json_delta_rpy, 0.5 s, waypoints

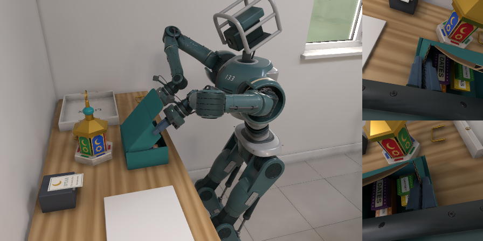R 459 -122 157, 80 4 -60, 2 -100 -3, 2. L 445 110 164, 81 5 -59, 8 -100 2, 6. Base. Camera 572 1170 754, -19 -87 -45, -98 21 0

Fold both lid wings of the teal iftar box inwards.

{"right": {"position": {"x": -0.1, "y": -1.2, "z": -1.4}, "rotation": {"roll": 0.0, "pitch": 0.7, "yaw": -0.5}, "grip": 0.03}, "left": {"position": {"x": -10.5, "y": -0.7, "z": 6.7}, "rotation": {"roll": -0.4, "pitch": 3.4, "yaw": 0.0}, "grip": 0.11}}
